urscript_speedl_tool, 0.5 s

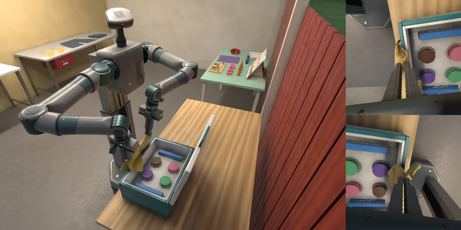R -235 736 670, -5 97 23, -91 -14 40, 4. L -154 738 861, -19 98 -10, 90 13 -41, 8. Base. Camera 974, -1 58 82, 100 1 0

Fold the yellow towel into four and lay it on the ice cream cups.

speedl(in_tool([0.023, -0.203, 0.073, 0.14, 0.01, -0.03]), a=5) # right
rq_move(255) # right
speedl(in_tool([0.004, 0.203, 0.076, -0.15, 0.00, 0.03]), a=5) # left
rq_move(247) # left
set_base([0.000, 0.000, 0.000])
